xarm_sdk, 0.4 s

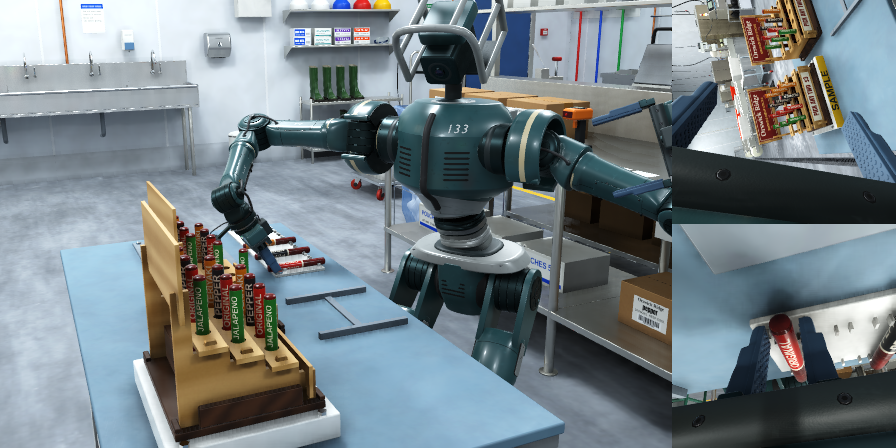R 276 -350 16, -43 25 -87, -50 -86 0, 27. L 345 445 366, 28 -90 -34, 14 39 -91, 110. Base. Camera 1508 763 567, -77 -58 -26, -59 80 -2
right.set_servo_cartesian([275.7, -349.9, 16.5, -179.9, 29.9, -30.1])
right.set_gripper_position(209)
left.set_servo_cartesian([345.4, 445.0, 366.5, -110.6, 13.7, -168.0])
left.set_gripper_position(850)
base.move(0.0, 0.0, 0.0)

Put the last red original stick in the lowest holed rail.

right.set_servo_cartesian([275.5, -349.5, 16.4, -179.9, 29.6, -29.9])
right.set_gripper_position(108)
left.set_servo_cartesian([345.2, 445.2, 366.3, -110.6, 13.7, -168.0])
base.move(0.2, 0.0, 0.0)
